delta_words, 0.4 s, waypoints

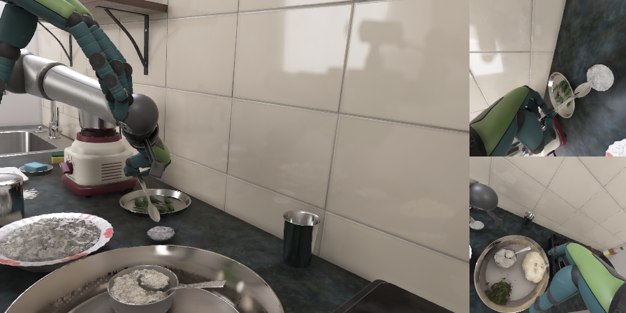R -176 46 364, 0 100 0, 93 0 36, 96, tips 15 -12 123, 21 106 124, 4 106 125, -13 107 122, -28 104 102. L -204 245 784, -59 69 42, -67 -13 -73, 2, tips 18 -33 107, 18 -57 108, 7 -43 69, -10 -41 61, -22 -40 56. Camera 374, 2 23 97, 100 -7 0

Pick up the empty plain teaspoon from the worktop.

R right 0 L left 7 down 41 away 3 tipnear 5 cw 5 tipright 7 close 2t500496498i501504498m500500500r500500500l500500500
